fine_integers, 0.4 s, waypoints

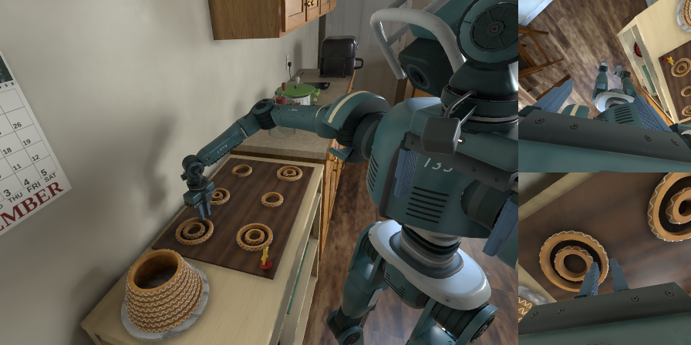R 432 -528 46, -1 0 -100, -85 -53 1, 22. L 245 154 470, 0 0 -100, 0 -100 0, 110. Base. Camera 552 310 715, -33 -78 -53, -90 43 -7
43171,-52790,4559,27475,-15146,-77,2156,24464,15370,47044,31391,36,17,11000,0,0,0

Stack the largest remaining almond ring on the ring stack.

43213,-52876,1894,27486,-15144,-68,2157,24468,15374,47042,31392,35,16,11000,-2,0,0
